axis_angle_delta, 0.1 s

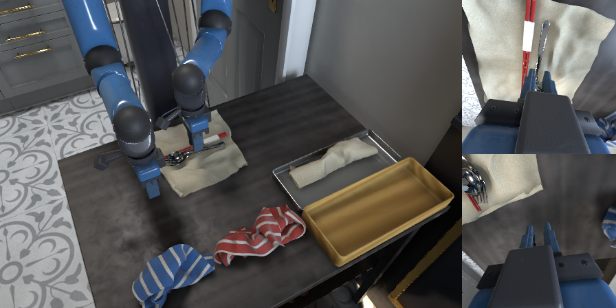R 555 -228 65, 0 0 -100, 100 0 0, 21. L 455 -65 50, 0 0 -100, 100 0 0, 17. Base. Camera 1104 -284 790, -58 30 -76, 46 89 -1

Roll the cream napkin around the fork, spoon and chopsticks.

right position: 0.0 0.0 0.0; rotation: -0.86 0.51 0.02 0.1
left position: 1.5 1.8 0.3; rotation: 0.78 0.63 0.05 0.1; gripper: 2.0
base: 0.0 0.0 0.0
